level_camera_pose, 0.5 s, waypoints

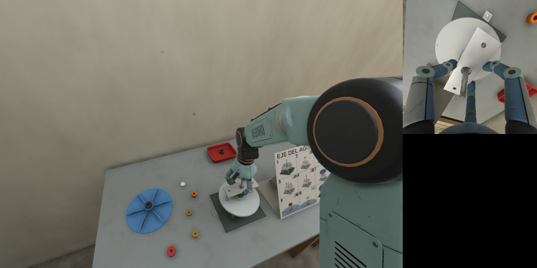R 163 570 392, 3 100 -1, -34 2 94, 50, tips 0 -35 148, 26 19 146, -26 19 146. Base. Camera 721, 0 61 79, 100 0 0
R541642348503600499466502594050t500500500i500500500m500500500 B500500500

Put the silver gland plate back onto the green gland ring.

R541646348503600498466503594036t500526490i493483495m505483496 B499500500
